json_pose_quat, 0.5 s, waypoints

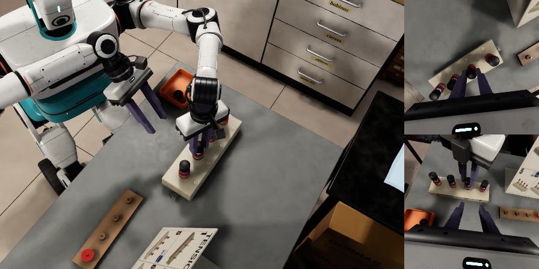R 439 66 157, 54 18 -82, 32 -95 0, 46. L 550 130 108, 0 0 -100, -9 -100 0, 29. Base. Camera 957 -275 1135, -36 36 -86, 63 77 6
{"right": {"position": [0.439, 0.066, 0.157], "rotation": [0.049, -0.941, -0.153, -0.297], "gripper": 0.046}, "left": {"position": [0.550, 0.130, 0.108], "rotation": [0.001, 0.999, -0.047, 0.001], "gripper": 0.029}, "base": [0.000, 0.000, 0.000]}

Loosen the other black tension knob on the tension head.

{"left": {"position": [0.550, 0.129, 0.108], "rotation": [0.000, 0.864, 0.503, 0.002], "gripper": 0.019}}
